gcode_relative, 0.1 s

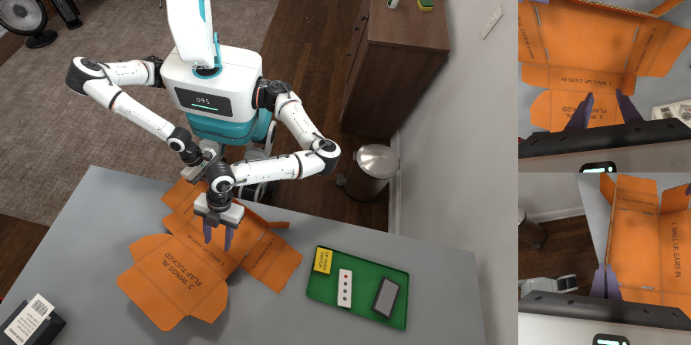R 374 120 38, 17 47 -87, 94 -35 -1, 3. L 567 194 122, 39 -3 -92, 7 100 -1, 53. Base. Camera 731 399 934, -46 -17 -87, -29 96 -3

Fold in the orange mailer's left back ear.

T1 G91 G1 X5.0 Y-14.5 Z0.0 A0.0 B0.0 C1.4 S0.2
T2 G91 G1 X13.9 Y-14.8 Z1.8 A0.0 B1.5 C0.8 S69.6
